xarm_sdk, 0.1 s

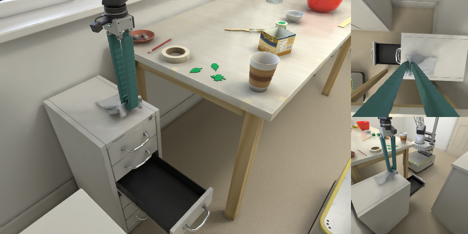R 1035 527 687, 0 0 -100, 100 -8 0, 3. Camera 393 982 1248, 52 -57 -64, -75 -67 -1
arm.set_servo_cartesian([1035.3, 526.6, 687.2, 179.8, -0.1, 85.7])
arm.set_gripper_position(14)

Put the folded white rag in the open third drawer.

arm.set_servo_cartesian([1033.6, 527.3, 694.2, 179.9, -0.2, 85.7])
arm.set_gripper_position(20)
